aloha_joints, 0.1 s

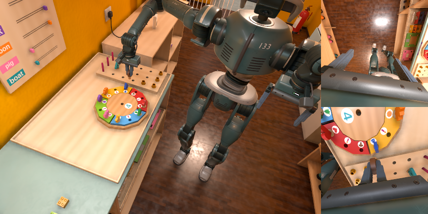R joints 84 109 -107 115 -98 69 -7, 244 -512 148, 0 0 -100, 25 -97 0, 11. L joints 120 52 -90 116 -62 103 -113, 357 201 437, 0 0 -100, 0 -100 0, 110. Torso joints 488. Base. Camera 950 80 911, -59 -31 -75, -55 83 10
[2.101, 0.909, -1.567, 2.020, -1.085, 1.800, -1.972, 1.00, 1.463, 1.905, -1.863, 2.013, -1.716, 1.206, -0.123, 0.10, 0.488, 0.000, 0.000, 0.000]

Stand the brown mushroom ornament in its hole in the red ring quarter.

[2.102, 0.909, -1.567, 2.019, -1.084, 1.801, -1.972, 1.00, 1.432, 1.839, -1.872, 2.120, -1.773, 1.187, 0.061, 0.00, 0.488, 0.000, 0.000, 0.000]
